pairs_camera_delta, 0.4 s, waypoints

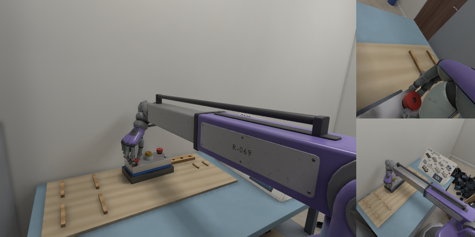R -184 176 842, -4 97 23, -43 19 -88, 29, tips 15 25 122, 24 69 123, 6 69 123, -8 31 78, -18 32 70. Base. Camera 473, 4 -97 -23

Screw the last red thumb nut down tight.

position x=+1 y=+0 z=+0 rotation rx=-0.3 ry=+4.4 rz=+0.9 grip=-18 thumb thumb_x=+1 thumb_y=+8 thumb_z=-2 index index_x=+0 index_y=-6 index_z=+0 middle middle_x=+0 middle_y=-5 middle_z=-1 ring ring_x=+0 ring_y=+0 ring_z=-1 little little_x=+0 little_y=+0 little_z=+1 | base forward=+0 left=+0 turn_left=+0.0
